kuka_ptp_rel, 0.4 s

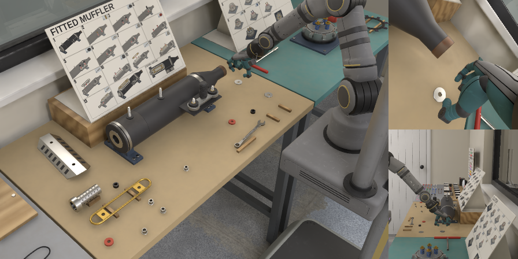R joints 35 31 24 111 -22 5 5, 536 -74 853, 0 1 -100, 100 -1 0, 26, tips 13 13 91, 13 66 91, 5 37 63. Torso joints 524. Base. Camera -304 1087 1828, 51 -56 -66, -74 -67 0

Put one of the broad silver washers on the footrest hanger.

PTP_REL {A1 -0.69, A2 0.56, A3 -0.82, A4 -0.01, A5 -0.11, A6 -0.68, A7 0.13}
GRIP(25.5)
